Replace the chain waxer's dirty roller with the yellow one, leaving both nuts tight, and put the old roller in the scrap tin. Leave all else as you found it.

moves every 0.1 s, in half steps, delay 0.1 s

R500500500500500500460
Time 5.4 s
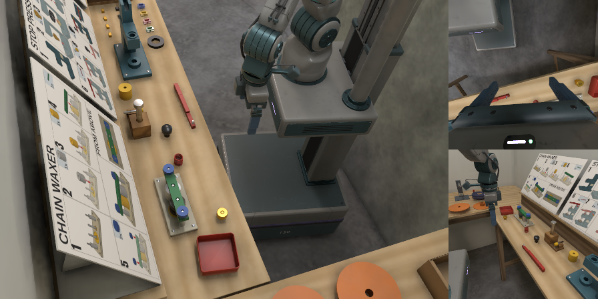C553 R536713441500600501513501401110e572604504

R491496495500508500460
R479490487500522500460
R458490473498546499470
R437494460498574499500
R427498452500594500500
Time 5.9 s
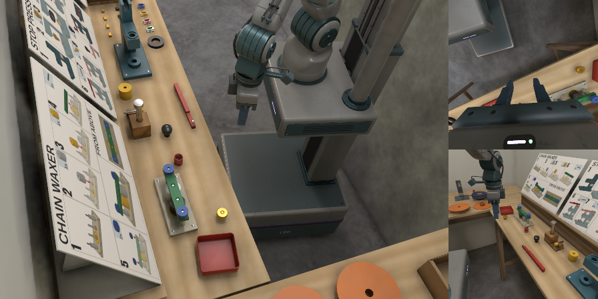C553 R531712437500600500490500401041e570605502

R429500453500604500500
R434500457500608500500
R437500460500610500500
R437500460500610500500
R438500458500608500500
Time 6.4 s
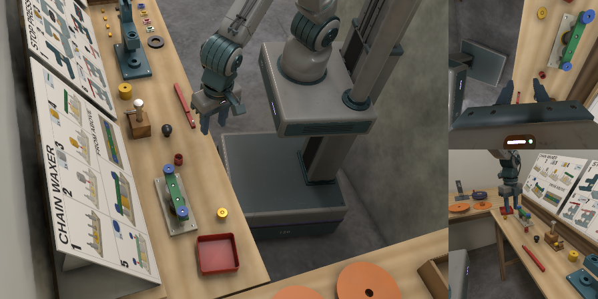C553 R511712425501600501409501459041e556612488

R436500457499608502500
R434500457499608502500
R432504456498604499500
R430510456498594499500
R444520464500572500500e490544436
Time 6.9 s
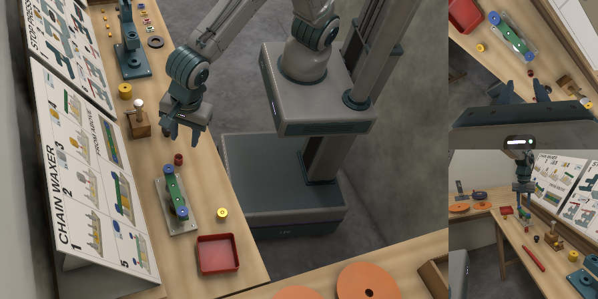C553 R493713413501600500413501549041e548622474

R467528477500548500500e516534434
R487522488499524502500e523520453
R494510498499510502500e512508481
hold
hold
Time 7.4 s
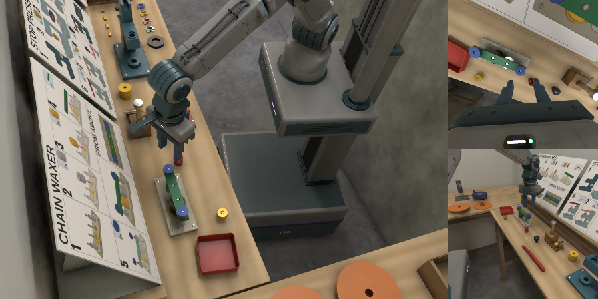C553 R489717410500600500427500568041e551627464

R501500498
R499512489
R497530482
R497552482e500528466
R499566491e508532459
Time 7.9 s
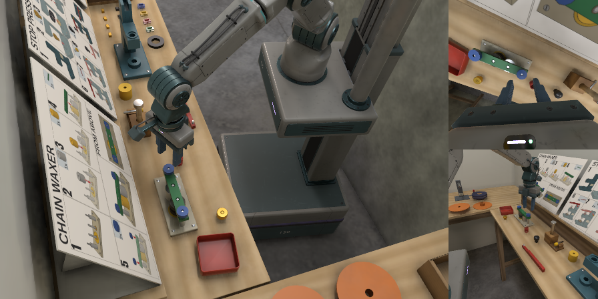C553 R488723407500600500427500568041e550630461

R501562496e512528462
R500544500e509522471
R499522502e507512485
Re504504495
hold
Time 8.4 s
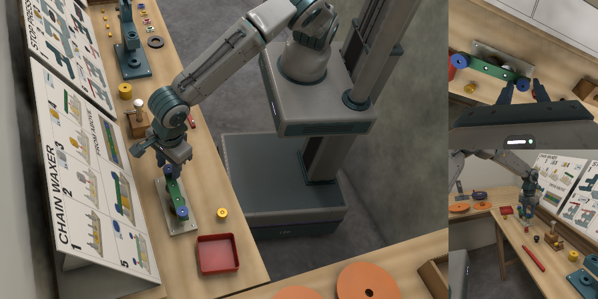C553 R488732407500600500427500568041e552635455

hold
R500500500500500500460
hold
hold
hold
R499500502500492500500
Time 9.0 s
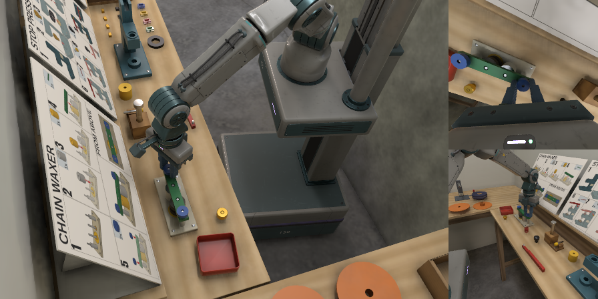C553 R488732407500600500427500568025e552635455

R499500502500454500500
R499500502500412500500
R499500502499390502500
R498500501499384502500
R499500502499384502500
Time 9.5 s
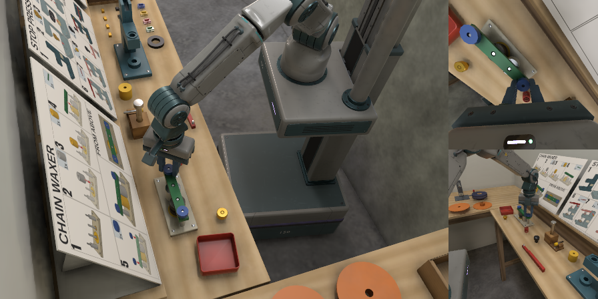C553 R488732407500600500401500513025e548634459

R499498502499384502500
R499498502499384502500
R499498502499386502500
R499498502499386502500
R499498502500384500500
